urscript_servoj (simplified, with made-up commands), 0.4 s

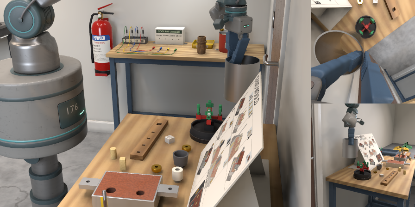R joints -16 43 79 1 57 -29, 653 183 234, 0 1 -100, -70 71 1, 3. Torso joints 303. Camera 912 -981 582, -38 84 -38, 91 40 -3
servoj([-0.2818, 0.7447, 1.3860, 0.0135, 1.0014, -0.5061])
rq_move(246)
set_torso([0.303])

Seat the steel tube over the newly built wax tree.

servoj([-0.2876, 0.5891, 1.7018, -0.0087, 0.8376, -0.4873])
rq_move(255)
